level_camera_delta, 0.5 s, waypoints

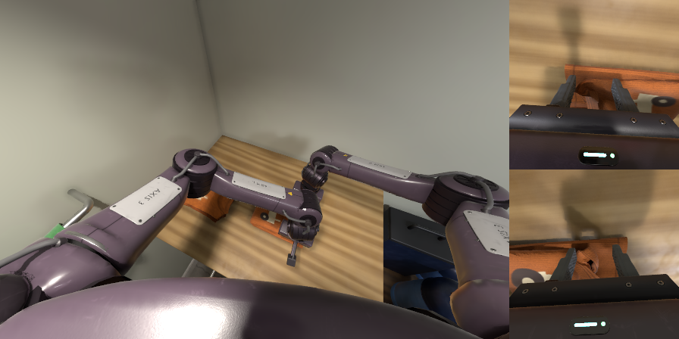R 205 678 337, 0 100 0, 91 0 -42, 56. L 145 678 194, 7 99 15, -90 0 43, 56. Base. Head 5 52. Camera 1155, 0 79 61, 100 0 0

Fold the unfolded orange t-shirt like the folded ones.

R476496504492501488500 L491499509502512485500 B500500500 E501500
